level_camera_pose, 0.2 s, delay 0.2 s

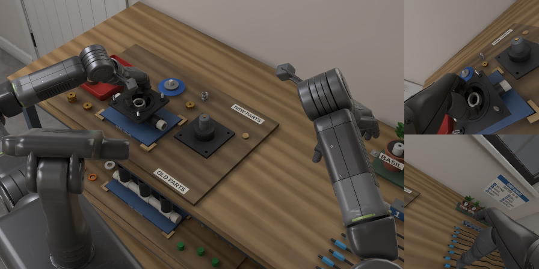R 263 731 675, 0 100 0, 77 0 64, 96, tips 15 -12 123, 21 106 124, 4 106 125, -13 107 122, -28 104 102. L -184 980 1064, 0 100 0, -65 0 -76, 17, tips 15 -25 125, 15 -71 125, 6 -44 65, -10 -42 58, -22 -41 52. Base. Camera 1061, 0 72 69, 100 0 0
R566683419500600500577500564096t500500500i500500500m500500500r500500500l500500500 L454745516500600500435500424017t500500500i500500500m500500500r500500500l500500500 B500500500

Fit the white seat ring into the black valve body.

L454745516500600500435500424026t500506499i500494500r500501500l501501501
